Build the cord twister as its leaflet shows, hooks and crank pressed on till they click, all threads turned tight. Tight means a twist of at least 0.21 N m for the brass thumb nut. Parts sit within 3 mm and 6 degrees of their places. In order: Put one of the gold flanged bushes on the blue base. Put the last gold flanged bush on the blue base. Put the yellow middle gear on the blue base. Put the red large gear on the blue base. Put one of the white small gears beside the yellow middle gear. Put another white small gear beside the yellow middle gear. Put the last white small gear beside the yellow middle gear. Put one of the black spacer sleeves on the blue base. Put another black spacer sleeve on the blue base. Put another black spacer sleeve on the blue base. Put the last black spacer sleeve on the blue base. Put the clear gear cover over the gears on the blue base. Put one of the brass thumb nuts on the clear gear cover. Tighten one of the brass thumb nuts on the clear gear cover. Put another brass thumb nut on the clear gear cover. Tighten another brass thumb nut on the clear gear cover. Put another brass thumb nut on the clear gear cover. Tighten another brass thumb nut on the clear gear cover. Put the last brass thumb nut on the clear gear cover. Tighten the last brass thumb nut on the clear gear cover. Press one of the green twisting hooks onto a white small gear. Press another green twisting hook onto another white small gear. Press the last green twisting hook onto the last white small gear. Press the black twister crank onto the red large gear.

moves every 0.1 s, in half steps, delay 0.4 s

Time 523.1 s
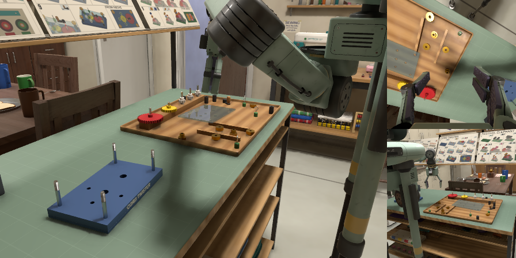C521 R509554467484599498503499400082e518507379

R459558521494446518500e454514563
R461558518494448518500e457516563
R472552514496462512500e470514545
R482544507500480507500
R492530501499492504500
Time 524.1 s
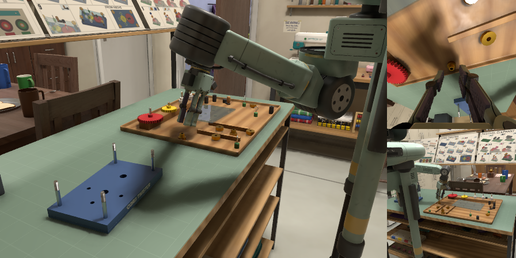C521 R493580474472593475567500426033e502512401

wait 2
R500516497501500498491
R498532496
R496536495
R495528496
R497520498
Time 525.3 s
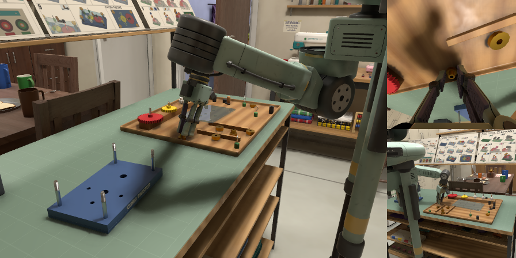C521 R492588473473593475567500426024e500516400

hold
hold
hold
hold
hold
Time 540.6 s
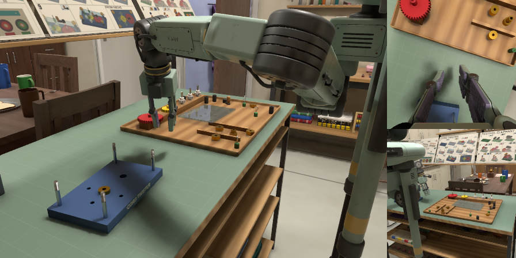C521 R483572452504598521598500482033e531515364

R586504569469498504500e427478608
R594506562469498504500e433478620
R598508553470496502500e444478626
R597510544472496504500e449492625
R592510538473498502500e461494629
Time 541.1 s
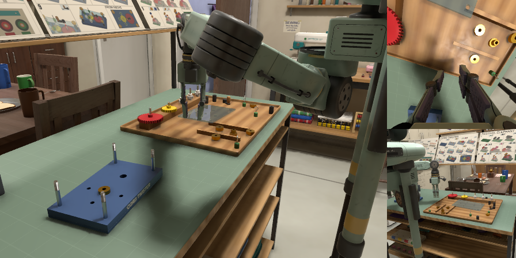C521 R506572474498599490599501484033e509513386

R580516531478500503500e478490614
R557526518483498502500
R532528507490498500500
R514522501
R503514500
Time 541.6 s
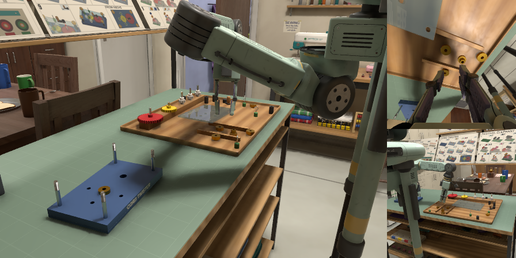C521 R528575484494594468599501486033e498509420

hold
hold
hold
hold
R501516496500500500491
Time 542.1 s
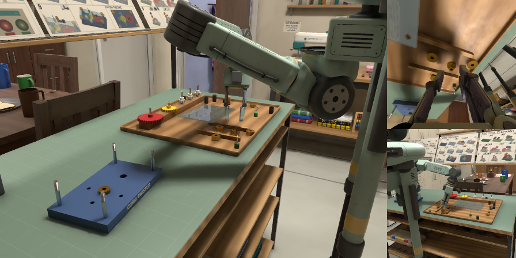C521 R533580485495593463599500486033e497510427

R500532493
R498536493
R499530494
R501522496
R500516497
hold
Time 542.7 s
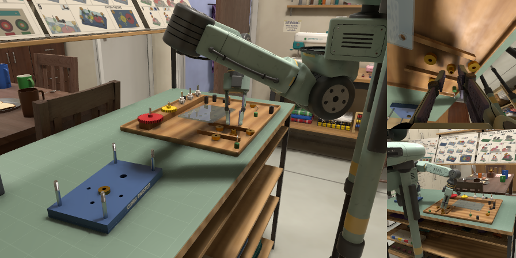C521 R532585484495593463599500487024e496512427

hold
hold
R500500500500500500484
hold
hold
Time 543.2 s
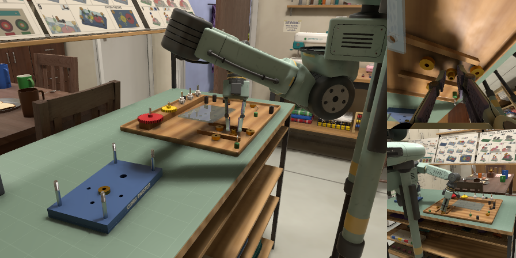C521 R532589483495593463599500486024e495513427

hold
hold
hold
hold
hold
hold
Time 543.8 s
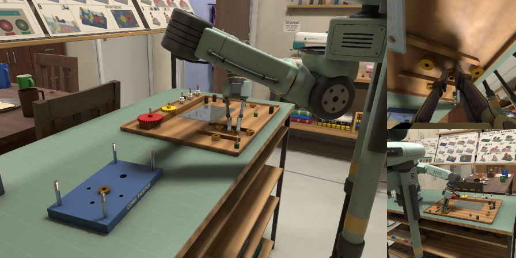C521 R532589483495593463599500486014e495513427

hold
R496476492506500499500
R487456480514500498500e510498432
R473458459529500495500e514534364
R461472440543500493500e534570312
R453484426550500493500e564600282
R453490423550500493500
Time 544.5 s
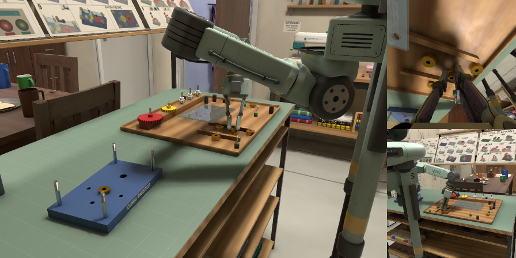C521 R531584481495595468599501486014e496513420

R455496427550500493500
R452500428550500493500
R452500425552500492500
R452500425550500493500
R452500425550500493500
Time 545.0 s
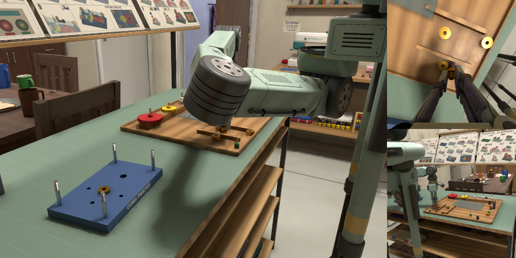C521 R520579463501599512599500486014e516540368

R452500428550500493500
R452506428550500493500
R452512428550500491500
R455522430547500491500
R459530438545502494500e537562531
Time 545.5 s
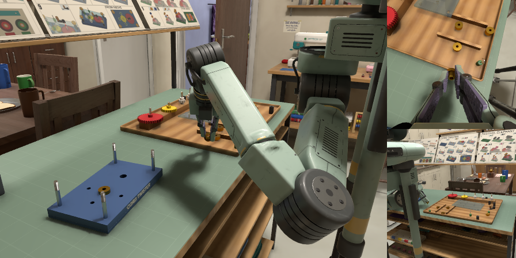C521 R507579443507582557599501487014e552580353

R472538458531502496500e527538521
R483542477515500497500e522516507
R493532492e516498495
R498520499e512490491
R500510500e505492494
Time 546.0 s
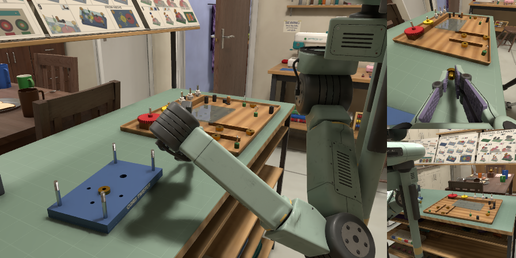C521 R496587426512549586599501486014e566601361

R500504500500500500520
hold
hold
hold
hold
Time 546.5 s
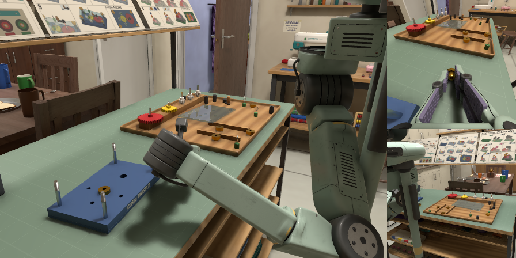C521 R495590425512549587599500487014e568600360

hold
hold
hold
R500484500489500501508
R502468501476502502500
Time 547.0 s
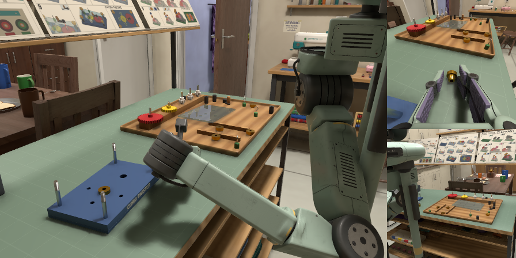C521 R495590425511548587599500487033e568600360

R504470505455502506500
R503482512437502510500
R503488520426502511500
R503490522426502511500
R504490521426502511500
R504488521425502513500
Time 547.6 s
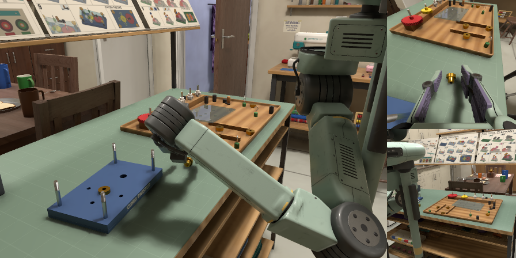C521 R496585427509578562599500485042e561584352

R505488524426502514500
R506488522427502512500e393350564
R502492517436502511500e416338579
R501496511445502509500e445338584
R501504506468502506500e472398559
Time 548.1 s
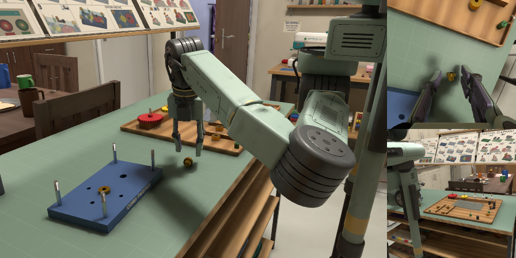C521 R497582433500600497599500483042e536546353

R500510503
R500510500
hold
hold
hold
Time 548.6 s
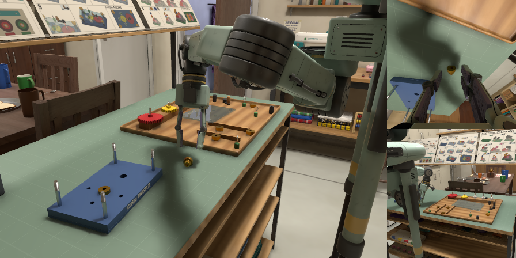C521 R497582435494593465598500482042e523516369

hold
R500516497500498500491
R499530494
R498534493
R499528494
R500520497
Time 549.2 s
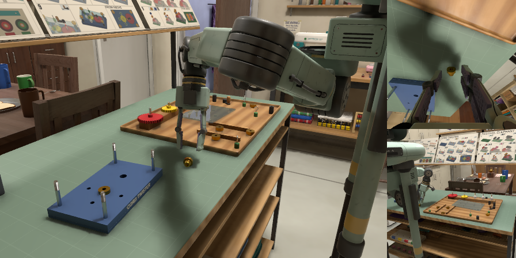C521 R497583435494594466598500482042e523517369

R500514497
R498508499
hold
R500502500500500500481
hold
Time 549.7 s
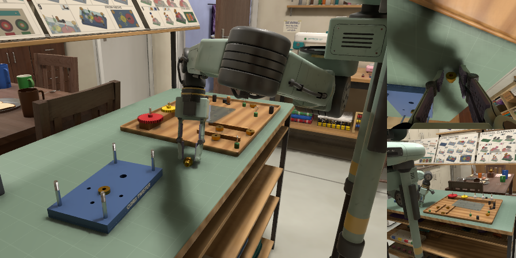C521 R497590434494594466598500483033e522520368

hold
hold
hold
hold
hold
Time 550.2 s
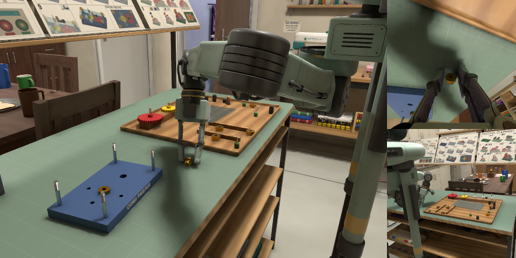C521 R497591434494594466598499483024e522520368

hold
R497476498503500500500
R494450495508498499500
R485426486520492497500
R476416479531488496500
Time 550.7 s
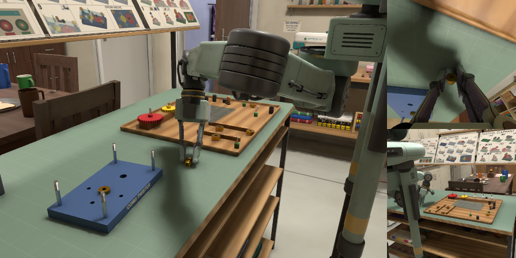C521 R497591434494594466598500483022e522520368

R468416473536486495500
R463426469539486495500e563514458
R458450465551482496500e571530454
R452470461563478500500e574570446
R446488456570476504500e566608450
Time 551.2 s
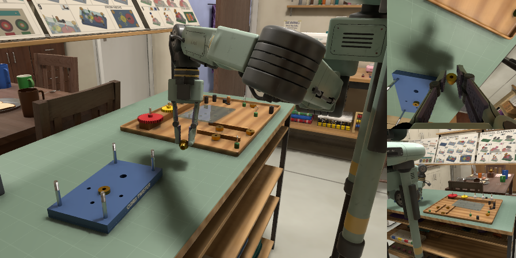C521 R492572430498599486600500490022e535521359

R441496455572476505500
R443498456570476508500
R443500453569474512500
R444510455565476514500
R446522456562476515500
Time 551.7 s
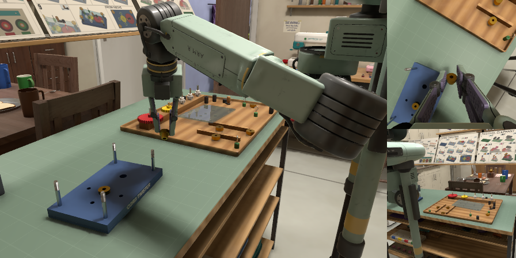C521 R479565419496591541600500509022e551541347

R452540461556478515500
R457554464548482517500
R468556476536486512500
R481550485522490507500
R492534494
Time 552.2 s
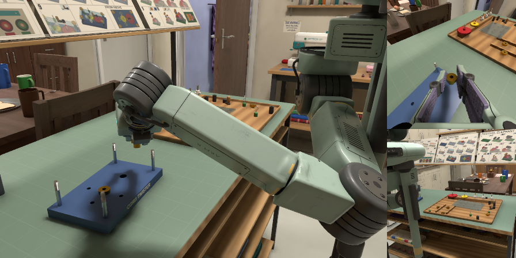C521 R464569407474552581595500531022e562575348

R497520498
R500510500
hold
hold
hold
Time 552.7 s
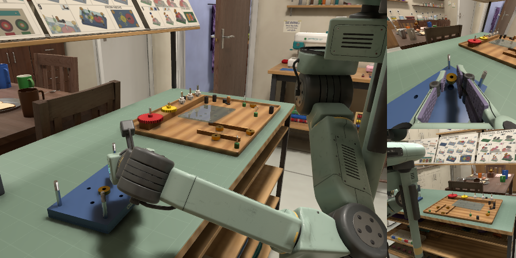C521 R459580404464534587593500538022e566591354

hold
R500502500
R498506499
R498510499498500499500
R497512500
R499512502
R500510500
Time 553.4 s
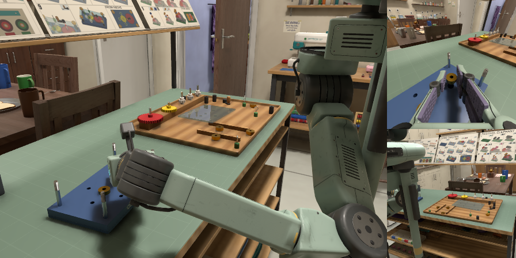C521 R459581403465535587593500538022e566591355

R501510498
R501510498
R498508499
hold
hold
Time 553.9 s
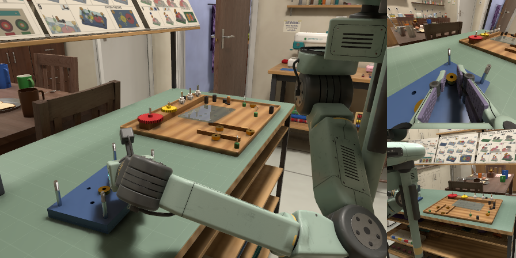C521 R459584404465535587593500538022e566593355

R500500500500500500511
hold
hold
hold
R502496501
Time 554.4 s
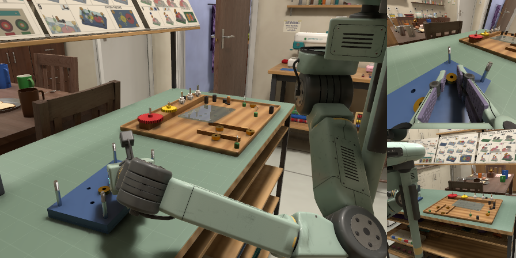C521 R459585403465535587593499538023e566593355

R504476505498500499500
R506454512496500499500
R510440540488500496500
R510440569482500491500e485432471
R511442587477500490500
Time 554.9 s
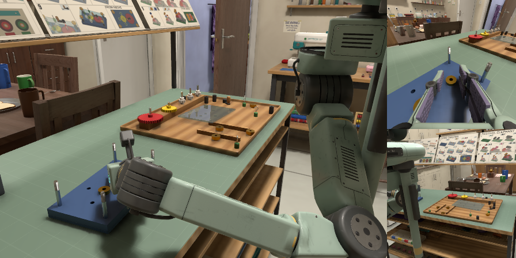C521 R459583404465536587593499538033e566592355

R512450593476500492500
R513458598476500492500
R512468600476500489500
R512480603476500489500
R515492605475500490500
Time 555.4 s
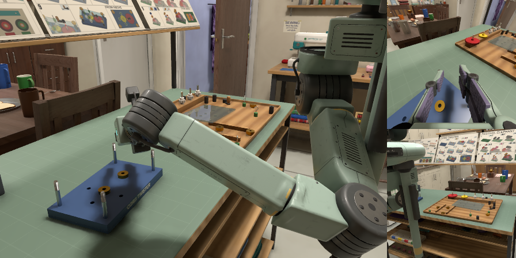C521 R462568422468552579593500538033e560574348

R515498605473500489500
R513500608473502489500
R513500608473500489500
R514502607473500489500
R514500607473500489500
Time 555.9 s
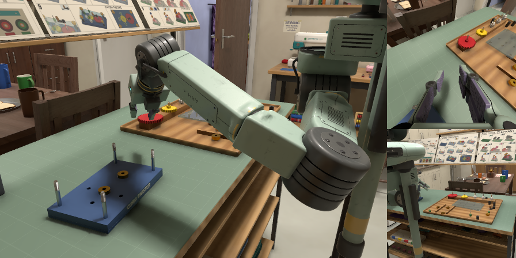C521 R466563449474573564593499538033e542549350

R514500607475500490500
R514500604475500490500
R514500604473500489500e419452622
R512502605473500489500e422474631
R514504607473500489500e426492642
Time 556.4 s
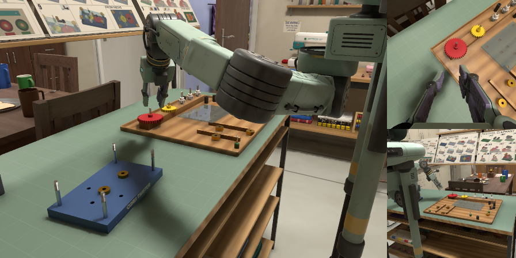C521 R469564478483589543593500538033e517524371

R514508604475500490500e439502645
R515512605475500490500e455496650
R513514598476500492500e475490645
R512514590478500493500e488494634
R509522567482500494500
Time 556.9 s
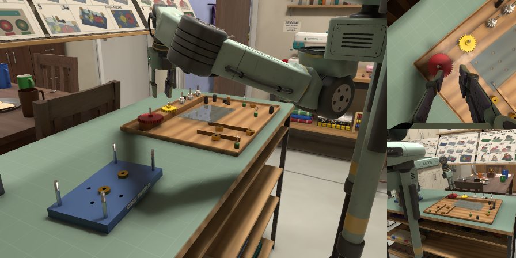C521 R473564506493598519593499538033e498517407

R506530545488500496500
R503528522
R501520508
hold
hold
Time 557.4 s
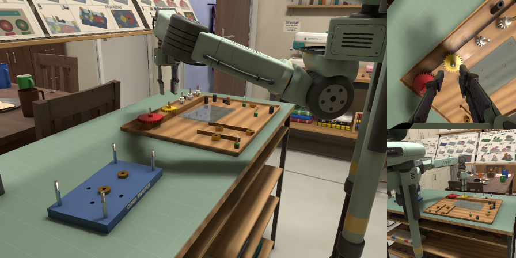C521 R476570527500600500593500538033e494517438

hold
R500500500
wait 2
R498520499500500500492
R500540497
R500544497
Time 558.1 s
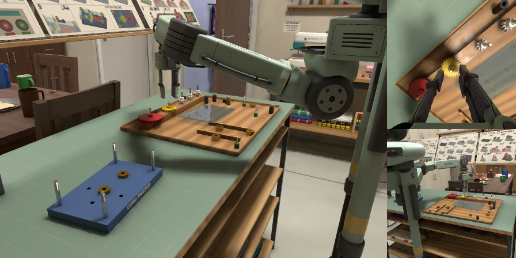C521 R476572528500600500593500538033e493518439

R498534499
R500524500
R500518500
R500510500
hold
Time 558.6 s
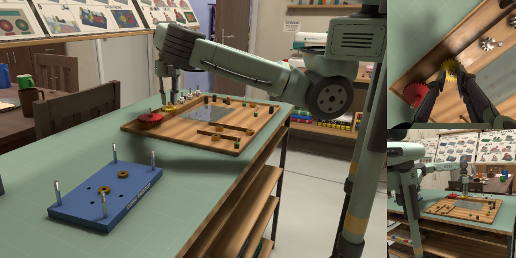C521 R476580528500600500593500538025e492522438

R500502500500500500490
R500502500500500500490
R500502500500500500490
R500500500500500500491
hold
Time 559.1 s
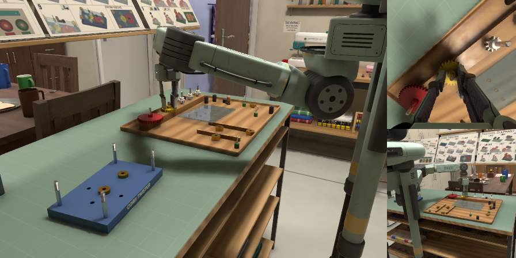C521 R476583527500600500593500538024e492523438

hold
R500500500500500500493
hold
hold
R500476497
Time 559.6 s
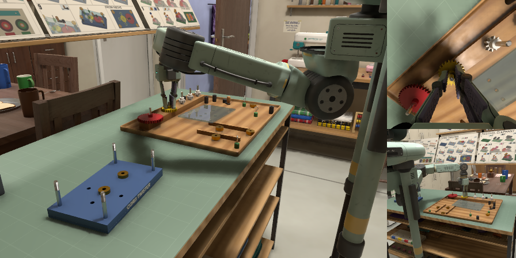C521 R476583527500600500593500538015e492523438

R499452489
R495442461
R488452430
R484460409500498500500
R483468401
R482476398498498499500
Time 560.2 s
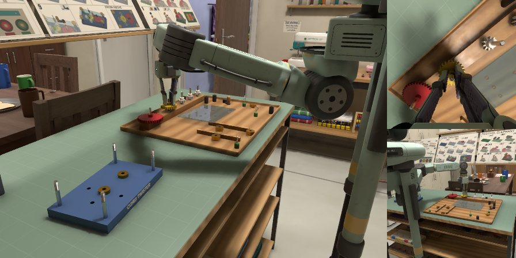C521 R476576526500600500593500538015e493519435

R480480394498498499500
R480488394
R482494393498498499500
R480496391
R480498391498498499500
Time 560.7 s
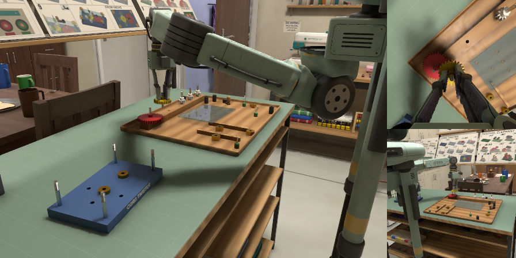C521 R471567498499600501592500539015e497515411

R482500393
R482502393500498500500
R480500391500498500500
R482500393498498499500
R480500394498498499500
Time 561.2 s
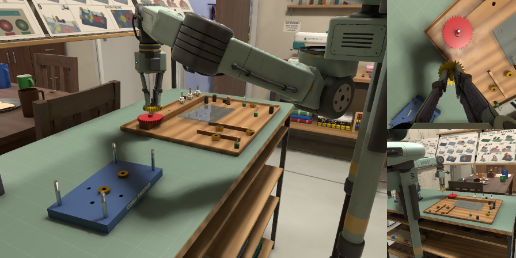C521 R466566472500600500591500540015e506516389

R480500394
R480500391499498502500
R483500394499496502500
R482502395
R480506394498498499500
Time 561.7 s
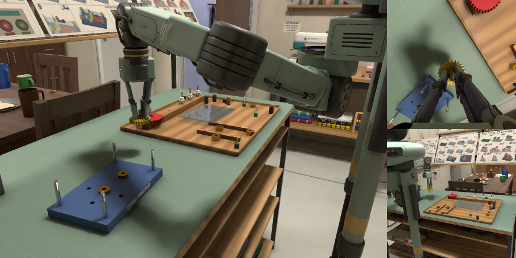C521 R460566440500600501591500542015e518520372

R480508394
R482510393
R483512401499498502500
R484514409
R487520432499498502500
